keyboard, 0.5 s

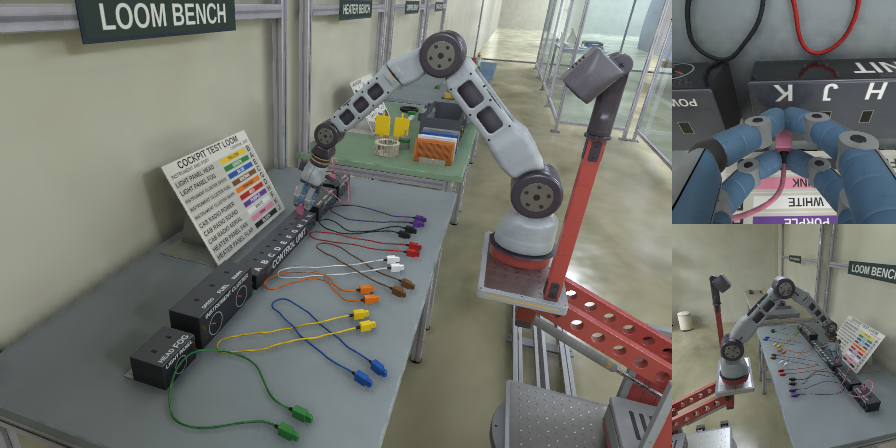R -78 596 1360, -30 95 10, -33 0 -95, 0, tips 18 -5 147, 18 6 148, -18 8 146, -18 -9 146. Base. Camera 679, 2 44 90, 100 -4 0

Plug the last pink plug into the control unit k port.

> d7 r1 s2
